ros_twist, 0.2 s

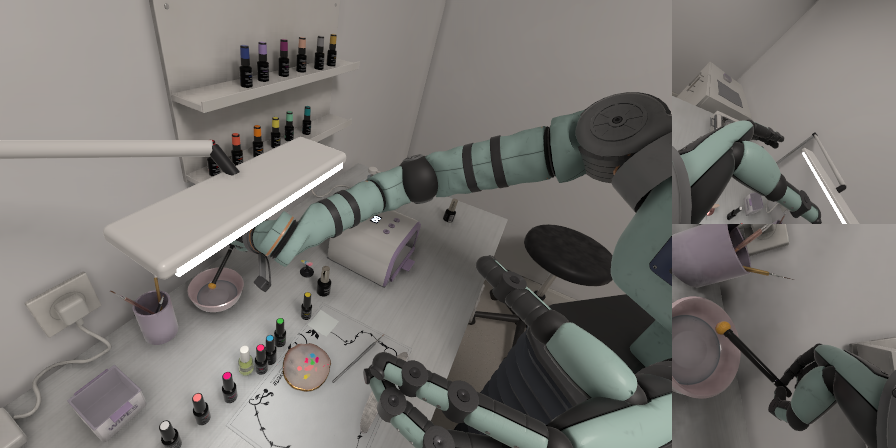R 614 -453 105, 1 -60 -80, 87 -39 30, 0, tips 15 31 90, 16 46 91, 5 37 53. L 467 15 442, 52 -85 8, -85 -51 12, 81, tips 13 10 103, 18 -89 104, 3 -89 105. Camera 568 114 588, -23 -77 -60, -97 22 10

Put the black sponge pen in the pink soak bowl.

right_twist: {linear: {x: 0.001, y: -0.007, z: 0.004}, angular: {x: -0.02, y: 0.01, z: -0.02}}
right_gripper: {position: 0.000}
right_thumb: {thumb_x: 0.000, thumb_y: 0.000, thumb_z: 0.000}
right_index: {index_x: 0.000, index_y: 0.000, index_z: 0.000}
right_middle: {middle_x: 0.000, middle_y: 0.000, middle_z: 0.000}
left_twist: {linear: {x: 0.000, y: 0.000, z: 0.000}, angular: {x: 0.00, y: 0.00, z: 0.00}}
left_gripper: {position: 0.081}
left_thumb: {thumb_x: 0.000, thumb_y: 0.000, thumb_z: 0.000}
left_index: {index_x: 0.000, index_y: 0.000, index_z: 0.000}
left_middle: {middle_x: 0.000, middle_y: 0.000, middle_z: 0.000}
